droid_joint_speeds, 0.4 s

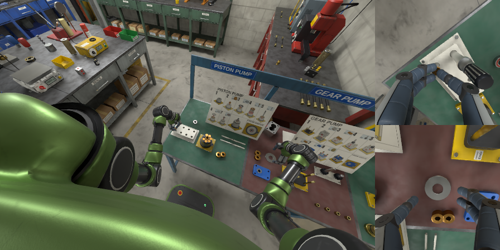R joints 25 14 83 23 -64 142, 584 -407 881, 0 0 -100, -99 -16 0, 76, tips 0 -47 145, 12 47 147, -12 46 147. L joints 19 2 100 35 -82 120, 509 303 891, 0 -1 -100, 74 -67 1, 0, tips 0 7 145, 12 -10 147, -12 -10 147. Torso joints 709. Base. Camera 97 27 1701, 49 21 -85, 39 -92 0

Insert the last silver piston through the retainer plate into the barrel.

[0.00, 0.00, 0.00, 0.00, 0.00, 0.00, 0.40, 0.000, 0.000, 0.000, 0.000, 0.000, 0.000, 0.000, 0.000, 0.000, -0.03, 0.01, 0.16, -0.02, -0.13, 0.12, 1.00, 0.000, -0.008, -0.005, 0.000, 0.007, -0.005, 0.000, 0.007, -0.004, 0.000, 0.000, 0.000, 0.000]
